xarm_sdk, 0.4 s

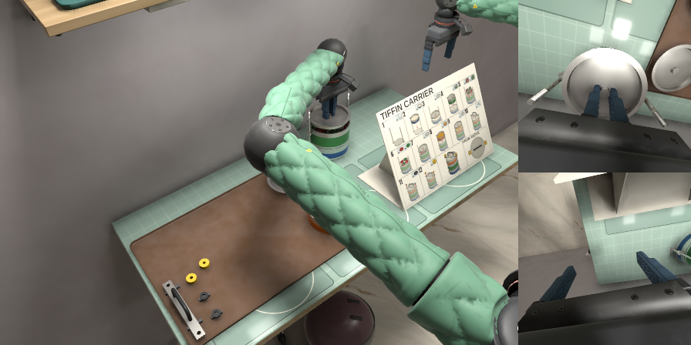R 732 -519 241, 0 0 -100, 1 100 0, 110. L 861 -158 145, 0 0 -100, 7 100 0, 17. Base. Camera 65 690 946, 61 -42 -67, -62 -78 -8
right.set_servo_cartesian([732.1, -519.4, 240.6, 180.0, -0.2, 179.6])
right.set_gripper_position(850)
left.set_servo_cartesian([861.3, -158.5, 145.5, 179.9, 0.0, 175.7])
left.set_gripper_position(131)
base.move(0.0, 0.0, 0.0)

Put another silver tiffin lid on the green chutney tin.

right.set_servo_cartesian([732.0, -519.4, 240.7, 179.9, -0.2, 179.6])
left.set_servo_cartesian([860.8, -160.0, 126.7, 179.9, 0.0, 175.7])
left.set_gripper_position(3)
